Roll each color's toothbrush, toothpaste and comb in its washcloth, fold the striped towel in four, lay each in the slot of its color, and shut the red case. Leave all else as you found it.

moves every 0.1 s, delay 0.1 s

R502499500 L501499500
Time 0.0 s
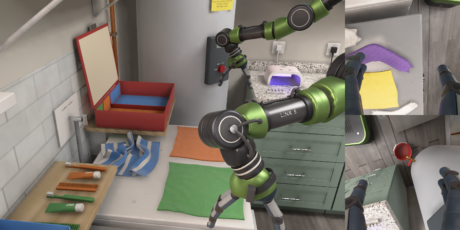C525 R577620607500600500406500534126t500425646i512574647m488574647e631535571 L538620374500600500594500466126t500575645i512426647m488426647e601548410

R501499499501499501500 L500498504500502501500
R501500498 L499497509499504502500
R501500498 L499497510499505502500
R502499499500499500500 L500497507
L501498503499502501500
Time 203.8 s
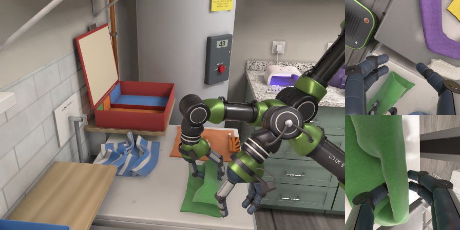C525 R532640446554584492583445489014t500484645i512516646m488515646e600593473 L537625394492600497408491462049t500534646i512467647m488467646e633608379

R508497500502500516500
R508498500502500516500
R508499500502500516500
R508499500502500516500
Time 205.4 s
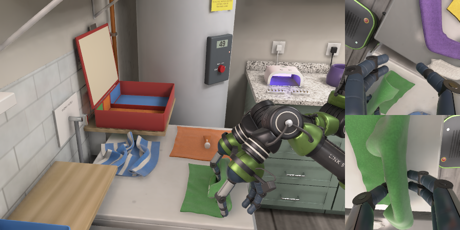C525 R540640446487599502598514487014t500484645i512516646m488515646e639607482 L538625394492600497408491462049t500534646i512467647m488467646e633608379

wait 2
R501499500
hold
R502499500
R504501500501500504500
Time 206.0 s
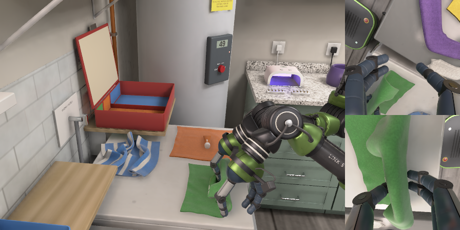C525 R540641446486599502598514487014t500484645i512516646m488515646e639607482 L537625394492600497408491462049t500534646i512467647m488467646e633608379

R508503499501500507500
R510504499501501510500
R511504499501501510500
R510503499501500510500
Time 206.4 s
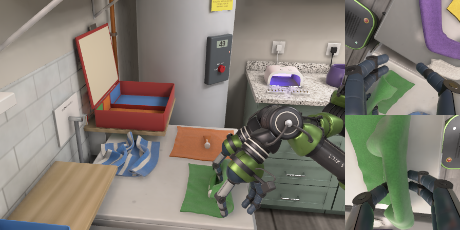C525 R542642445478597503597522487014t500484645i512516646m488515646e645608485 L537625394492600497408491462049t500534646i512467647m488467646e633608379

R509503499501500510500
R509503499501500509500
R508502499501500509500
R507502499501500508500
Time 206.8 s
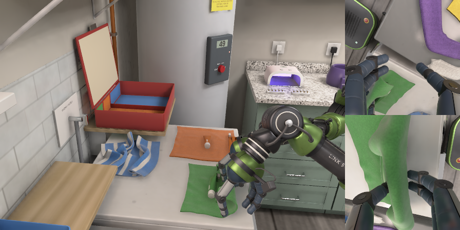C525 R545643445467594504593533487014t500484645i512516646m488515646e651608489 L537625394492600497408491462049t500534646i512467647m488467646e632608379

R507501499501500507500
R507501499501500506500t500499500i500501500m500501500
R507500499501500506500t500496500i500503500m500503500
R506501500501500506500t500493500i500505500m500506500
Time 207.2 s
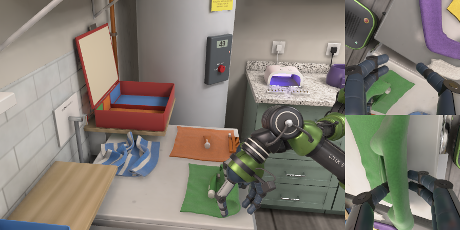C525 R547643445459591506590541487016t500484645i512517646m488516646e654608492 L537625394492600497408491462049t500534646i512467647m488467646e632608379

R506500500501500505500t500495500m500504500
R505500500500500504500t500493500i500506500m500507500
R505500499500500504500
R504500499500500504500t500494500i500506500m500507500
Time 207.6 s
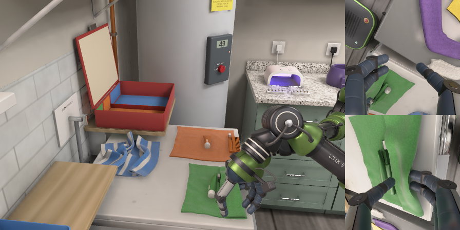C525 R548643445454588506588547488030t500476645i512523646m488522646e656607494 L537625394492600497408491462049t500534646i512467647m488467646e632608379

R503500500501500503500
R502500500501500502500t500495500i500506500m500505500
R502500500500500502500t500496500m500504500
R501499500500500502500t500495500i500505500m500505500
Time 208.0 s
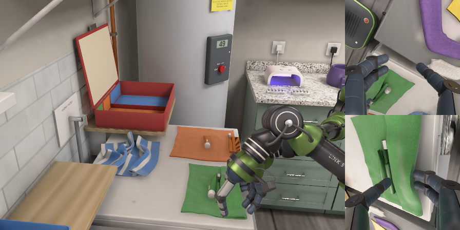C525 R549643444451587507586550488042t500470645i512529646m488529646e657607495 L537625394492600497408491462049t500534646i512467647m488467646e632608379

Rt500496500i500504500
R501499500500500501500t500495500i500505500m500505500
R501499500500500501500t500496500
R502498500t500495500i500505500m500506500
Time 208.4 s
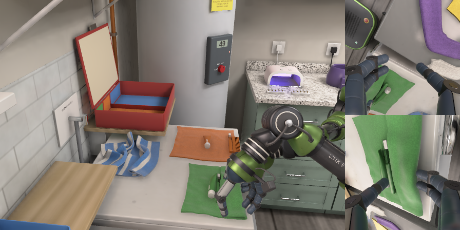C525 R549643444449586507585551488052t500465645i512534646m488534646e657607495 L537625394492600497408491462049t500534646i512467647m488467646e632608379

R501497500501500501500t500496500
R501497500t500494500i500506500m500506500
R501497500500500501500t500496500i500504500m500504500
R501497500t500495500i500506500m500505500
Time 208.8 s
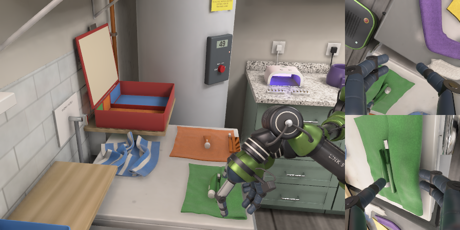C525 R549643444448585508585552488063t500459645i512539646m488540646e657607495 L537625394492600497408491462049t500534646i512467647m488467646e632608379

R501497501500500501500
hold
hold
Rt500499500
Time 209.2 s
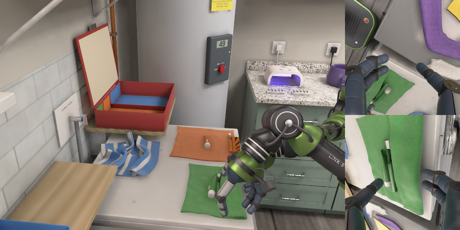C525 R549642445448585507584553488071t500455645i512544646m488543646e658607495 L537625394492600497408491462049t500534646i512467647m488467646e632608379

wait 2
R500497503499500498500t500502500i500498500m500498500 L501502505500502500500t500497500i500502500m500501500
R499494507499500496500t500507499i500495500m500495500 L502504511500505499500t500493498i500505499m500505499
R498492510499500494500t500505500 L502506515500508498500t500498500i500501500m500501500
R498493511499500493500i500497500m500497500 L502506516501508498500t500493498i500506499m500506499
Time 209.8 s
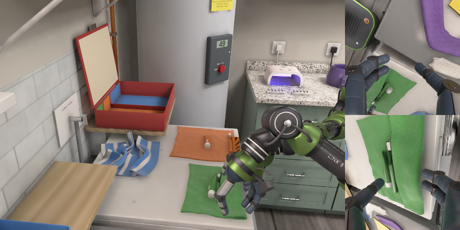C525 R548641446451587507586549488063t500460645i512540646m488540646e658607495 L538626397493600497406492467042t500529645i512470646m488470646e632608379

R498494511499500493500t500510499i500492499m500491499 L502506515501508498500t500498501i500503501m500502501
R498494511499499493500t500505500i500495500m500495500 L502506515501508498500t500496501i500504501m500504501
R498495511500499493500t500505500i500495500m500495500 L502506514501508498500t500498501i500504501m500504501
R498495512499500493500t500502500i500499500 L501506514501507498500t500498499i500503499m500502499
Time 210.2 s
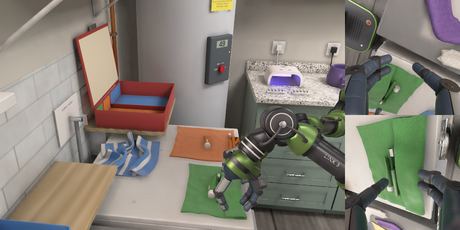C525 R548639450459591505590541488051t500466645i512534646m488534646e657607493 L538629402495600499403495476035t500526646i512474647m488474647e632608379

R497496512499500493500t500510499i500493500m500493500 L501506514501507498500t500490497i500508498m500508498
R497496512499500493500t500504501i500496501m500496501 L501507514500507498500t500496500i500505500m500505500
R497497511499500493500t500503501i500496501m500496501 L501507514500507498500
R498498511499500492500t500503500i500496500m500496500 L501507513500507498500t500500501i500501500
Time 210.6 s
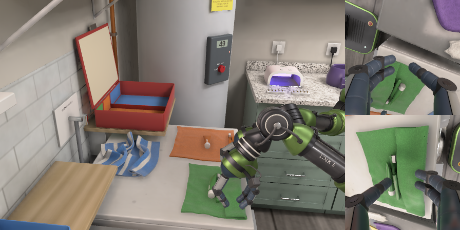C525 R547638454467594504593533487041t500472645i512530647m488529647e655608491 L538631407498600499401498485024t500520645i512480647m488479646e631608380

R497499511499500492500t500503500i500495500m500495500 L501507512501507498500t500492498i500506498m500506498
R497499512499500492500t500505500i500495500m500495500 L501508512501507498500t500499500i500501500m500501500
R497500513499500492500i500495500m500495500 L501508513501507498500t500496499i500504499m500504499
R497500513499500491500t500505500i500495500m500495500 L500508513500507498500t500500501i500501501m500501501
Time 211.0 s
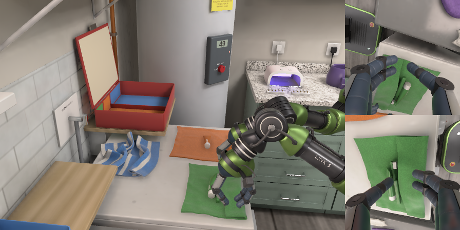C525 R546638459477597503596524487031t500477645i512524647m488523647e652608489 L538634411501600500400501493018t500517644i512483646m488482646e630608380

R496501514499500490500t500504500i500495500m500495500 L500508514500507498500t500501501i500499501m500499501
R495503515499500489500t500505500i500495500m500495500 L499509514500507497500t500496499i500503499m500503499
R495504516499500489500t500504500i500495500m500495500 L499509514500507497500t500498500i500502500m500503500
R495505516499500489500t500505500i500495500m500495500 L499509514500507497500t500498499m500503499
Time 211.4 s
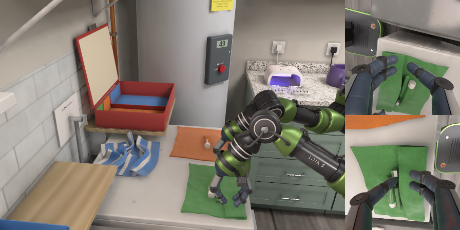C525 R544639464489599501599511487019t500482645i512519647m488518647e647608487 L538637416504600500400504502013t500514644i512485646m488484646e627608381

R495506515499500489500t500504500i500495500m500495500 L499509514500507498500t500492497i500507498m500507498
R495507514499500489500t500503499i500497499m500497499 L499510513500507498500t500498501i500504501m500503501
R496507513499500490500t500510496i500492497m500492497 L499509511500506498500m500502501
R497507511499500492500t500501500i500499500m500499500 L500510509500505498500t500502501i500500501
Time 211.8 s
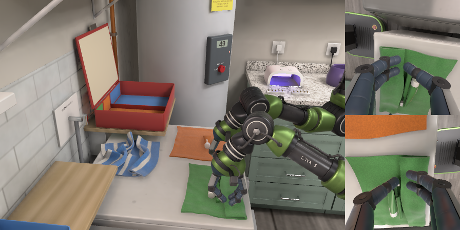C525 R542642469502600500599497487008t500488644i512513646m488512646e640607485 L537641421507600499401507510006t500511645i512489647m488488646e625607383

R498506509499500494500t500503499i500497499m500497499 L500509507500503498500t500494498i500505498m500505498
R499507505499500496500t500498502i500500501m500500501 L501509505501502499500t500499500i500502499m500501500
R499506503t500502500i500499500m500499500 L500507502t500497499i500504499m500503499
R501507501t500507497i500495498m500495498 L501507500t500503502i500498501m500499501
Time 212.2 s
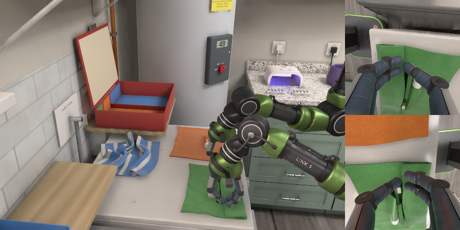C525 R542644471509600498599491487005t500489645i512511646m488510646e637607485 L537644423508600499401509513001t500509644i512492645m488490646e625607383

R501507500t500500501i500500501m500500501 L501507500500500500500m500499501
R501507500t500503499i500498499m500498499 L501507500
R501507500t500496502i500503501m500502501 L501507500
R501507500i500501501m500502501 L501506500
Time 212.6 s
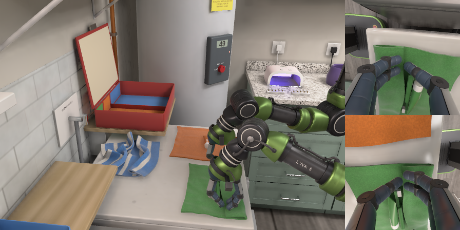C525 R542647471509600498599491487000t500492644i512509645m488508645e637607485 L537647423509600499401509513005t500511646i512490646m488490647e625607383

R501505500t500496502 L501504500
Rt500498501 L501502500
hold
hold
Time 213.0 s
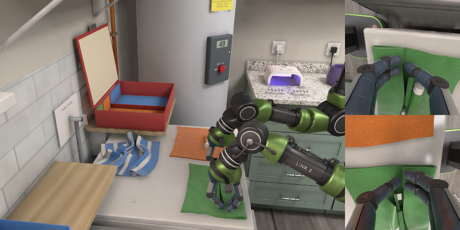C525 R542648471509600498599491487005t500489645i512511646m488510646e638607485 L537648423509600499401509513005t500511646i512490646m488490647e625607383

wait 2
R501500500 L501500500
R501501500 L501501500
R501502500 L501502500
hold
R501502500 L501502499
hold
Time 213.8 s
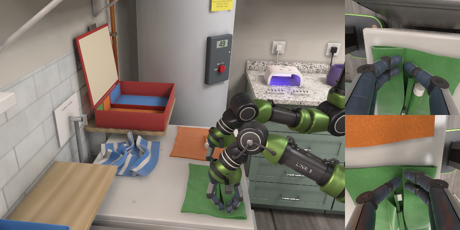C525 R542649471509600498599491487005t500489645i512511646m488510646e638607485 L537649423509600499401509513005t500511646i512490646m488490647e625607383

R501502500 L501502500
R501502500 L501502500
L501503500i500499500m500499500
R501499500i500499500 L501499500i500499501
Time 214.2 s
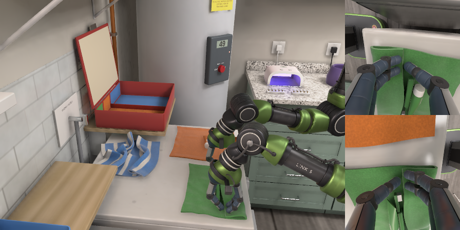C525 R542649471508600498599491487005t500489645i512511646m488510646e638607485 L537649423508600499401509513005t500511646i512490646m488490646e625607383

L501499500t500501500
Rm500501501
Li500498501
Lm500499501
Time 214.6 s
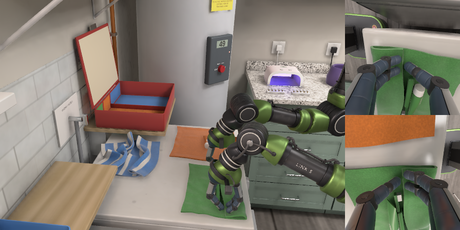C525 R542649471509600498599491487005t500489645i512510646m488510647e638607485 L537649423509600499401509513005t500512645i512490647m488489646e625607383

Li500498500
Rt500497500i500502500m500503500 Lt500502500i500496500m500497501
R502501499i500503500m500504500 Lt500503500i500496500
R503501499501500500500i500504501 L502501499i500495500m500495500
R504501499501500501500t500496500i500507501m500507501 L504501499500501501500t500503500i500494500m500494500
R505500499t500497500 L505500499t500503500m500494500
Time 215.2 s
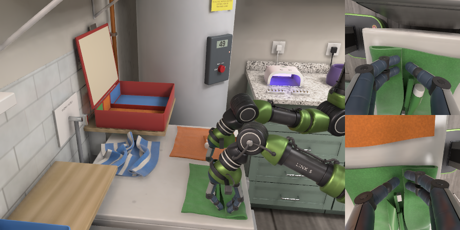C525 R542649471509600499599491487009t500486645i512512646m488512646e638607485 L537649423509600499401509513010t500514645i512486646m488487646e626607382

R505500499500500502500t500493500i500509501m500510501 L505500499500500502500t500506500i500492501m500491501
R505500500t500495500 L505500499t500506500i500493501m500492501
R505500500500500502500t500493500i500510500m500511500 L505500499500500502500t500507500i500491501m500491501
R505500500 L504500500t500506500i500492500m500492500
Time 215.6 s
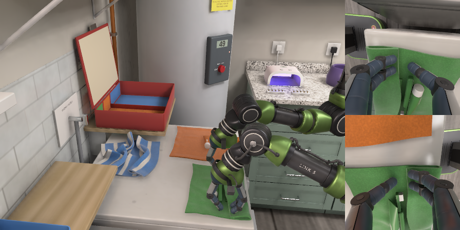C525 R543649471507600499599493487023t500480645i512520647m488520647e641608486 L539649423507600499401507513023t500520645i512480646m488480647e628608382

R505501499t500494500i500510499m500510499 L504500500i500492500m500491500
R505500499501500501500t500495501i500509500m500509500 L504500499500500501500t500504500i500492500m500491500
R505500499t500494500i500508500m500508500 L505500499
R505500499500500502500t500492500i500509500m500508500 L505500499t500505500i500494500m500493500
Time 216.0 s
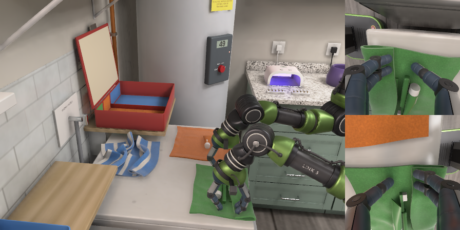C525 R545649471506600500599494487038t500475645i512529646m488530646e643608486 L540649423506600499401506514036t500525645i512471646m488472646e629608381

R505500499t500492500 L505500500500500501500
R505500499t500491500i500507500m500507500 L504501500t500507500i500494500m500494500
R505500499t500493500 L504501499500500501500
R505501500t500497500i500506500m500506500 L505500499t500508500i500494500m500495500
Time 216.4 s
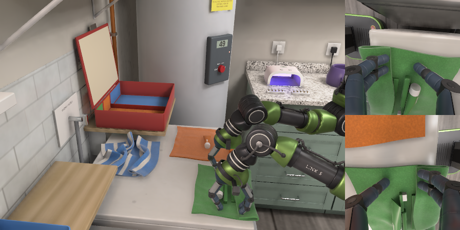C525 R546649470504600499599496487053t500466645i512536646m488536646e644608487 L541649423505600499401505514047t500531645i512467646m488466646e631608380

R505501500i500499501m500500501 L505500499500500501500t500506501i500496501
R505500500500500501500t500501500i500499501 L505500499t500508501i500494501m500495501
R505500499 L505501499
R505501499t500498500i500501500m500501500 L505500499t500507500i500494500m500494500
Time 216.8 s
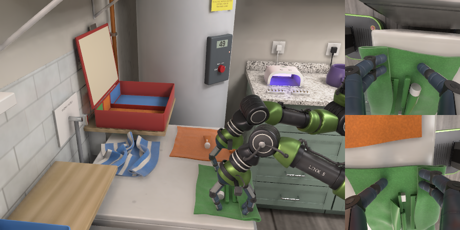C525 R547649470504600499599496487055t500464645i512536646m488537646e646608487 L542649422504600499401504514057t500537646i512463647m488463646e632608379

R505501499t500495500i500504500m500503500 Lt500506500
R505501500t500496500i500502500m500502500 L504500500501500501500t500507500i500493500m500493500
R505500500t500492500i500507500m500507500 L504501500t500505499i500494500m500495500
R505500500t500495500i500505500m500505500 L505500499t500506499i500492500m500494500
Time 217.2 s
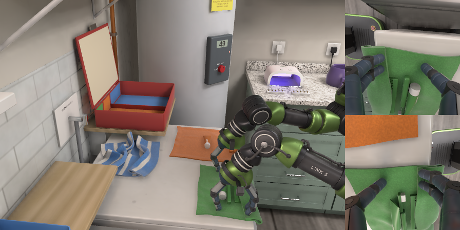C525 R549649470503600499599496487059t500461645i512537646m488537646e647608487 L543649422503600499401503514068t500544646i512459646m488458646e633608379

R505501499501500501500t500490500i500511500m500511500 L505500499t500504499
R505501499t500495500i500508500m500507500 L505500499t500504500i500492500m500494500
R505500499t500490500i500512500m500512500 L505501500t500500501
R505500500t500493500 L504500500t500500501i500493500m500495500
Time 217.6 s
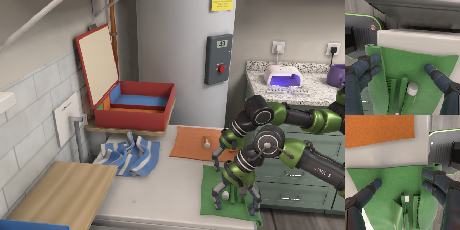C525 R550649470503600500599497487075t500453645i512545646m488545646e649608488 L545649422503600500401503514080t500549645i512452646m488452646e635608378

R504501500t500490500i500512500m500511500 L504500499
R504501500t500492500i500510500m500509500 L504500499t500503500i500494500m500496500
R504500499t500492500i500506500m500507500 L504500499m500498500
R505500499t500492499i500501500m500502500 L504500500t500505500i500499500
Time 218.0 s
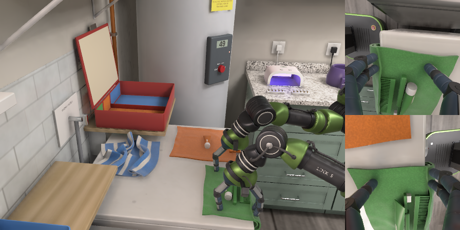C525 R551650470503600500599497487098t500443645i512558646m488557646e650608488 L546650422503600500401503514086t500550646i512446647m488448646e636608377

R505500499t500495499 L505500500t500505500i500502500
R505500499t500502500i500498500m500497500 L505501499500500501500t500507499i500501500m500498500
R504500499t500504501 L505501499
R504501499t500502501i500501501m500501501 L504500499t500506499i500498500m500497500
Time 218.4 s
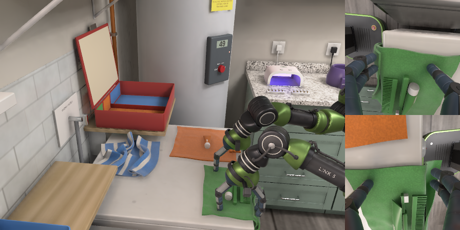C525 R553650470502600500599498487102t500439645i512558646m488557646e652608488 L547650421502600500401502514093t500556645i512446647m488447646e637608376

R505501500t500499500i500503500m500504500 L504499500t500505500i500497500m500497500
R505501500t500498500i500503500m500504500 L504500500
Ri500502500
R502500500500501500500
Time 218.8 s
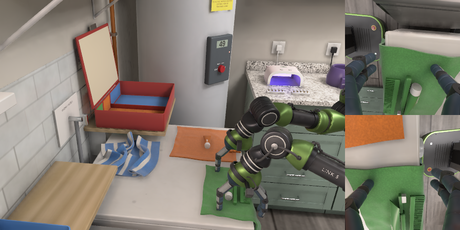C525 R554650469502600500599498487106t500437645i512560647m488560647e653608489 L548650421502600500401502514101t500562645i512444647m488444647e638608376

Lt500499501
Rt500501501 Lt500498501
R501500500500500500500 Lt500497501
Rt500502501
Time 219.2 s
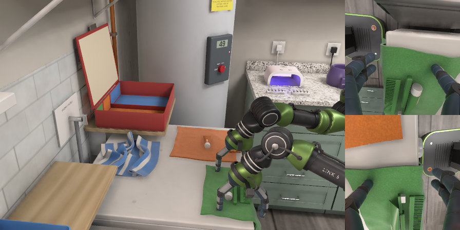C525 R554650469502600500599498486107t500437645i512561647m488561647e653608489 L549650421502600500401502514101t500561645i512443647m488444646e638608376

Lt500497500
Lt500497500
Lt500497500
Rt500502500
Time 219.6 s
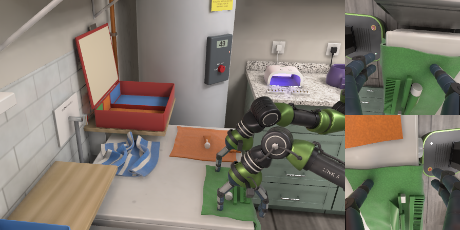C525 R554650469502600500599499486107t500437646i512561647m488561647e653608489 L549650421502600500401502514098t500559646i512443647m488444646e638608376

Lt500498500
Rt500502500
hold
hold
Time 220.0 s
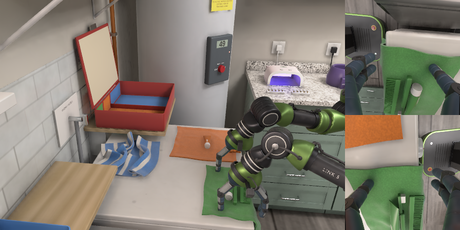C525 R554650469502600500599498486106t500438645i512561647m488561647e653608489 L549650421502600500401502514097t500557645i512443647m488444646e638608376

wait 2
R501500500499500499500 L501500500500500499500
R501500500499499497500 L500499500499500497500
R499499500499499495500 L498499500499500495500
R497499500499500494500 L495499500499500494500t500500501
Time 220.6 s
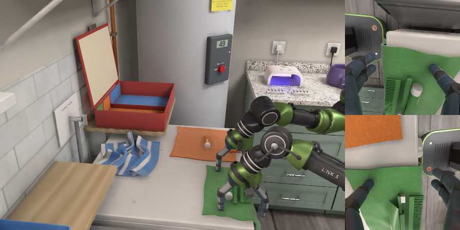C525 R554650470504600499599496487106t500438645i512561647m488561647e652608488 L548650421504600499401504514097t500557645i512443647m488444646e637608377

R494500501499500494500 L494500501499500494500
R493500501499500494500 L493500501499500494500t500501500
R491501501499500494500 L492501501499500494500
R491502501t500499500 L490502501t500502500
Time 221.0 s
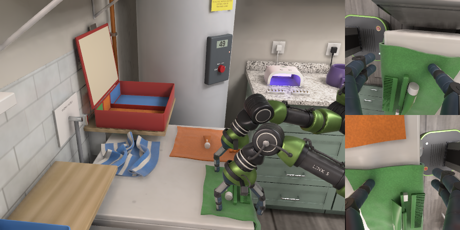C525 R552649470510600498599490487103t500440646i512561647m488561647e646608487 L546649422510599498401510514095t500556646i512443647m488444646e632608379

R490503501t500498500 L489503501t500503500
R490503502t500497500 L489503501
R489503502 L489503501t500504499
R488503502t500496500 L488502501t500505499
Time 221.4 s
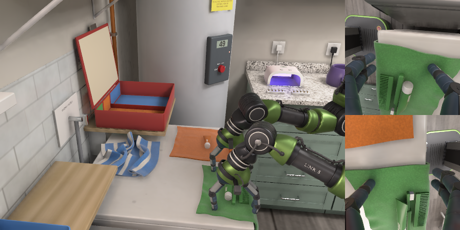C525 R549649470511599498599489487104t500440646i512561647m488561647e643608486 L542649422511599498402511514096t500556646i512443647m488444646e628608381

R487502501 L488502501
R487502501t500496500 L487502502t500504500
R487503501 L487502502
R488503502 L487502502
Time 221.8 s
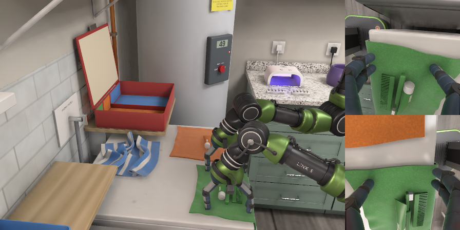C525 R544649471511599498599489487106t500438646i512561647m488561647e638607485 L538649423512599498402512514098t500559645i512443647m488444646e624607383

R488502502 L488502502
R488502502 L488502502
R488502502t500498499 L488502501
R488503502 L487502501t500501500
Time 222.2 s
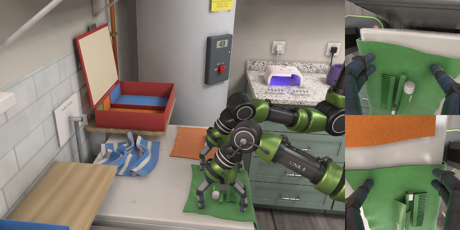C525 R540649471511599498598489487106t500437646i512561647m488561647e634607485 L534649424512599498402512514099t500559645i512443647m488444646e621607385

R488502502 L488502501
R489502501 L489502501
R489502501 L489502501t500501500
R489502501t500499500 L490502501
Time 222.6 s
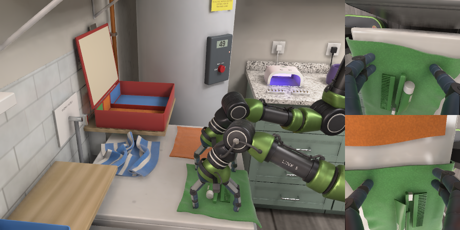C525 R535649472511599498598489487107t500437645i512561647m488561647e630606484 L529649424512599498402512514098t500559645i512443647m488444646e617606386

R490502501 L490502501
R491502501 L491502501t500501500
R492502501t500499500 L492502501
R493502501 L493502501
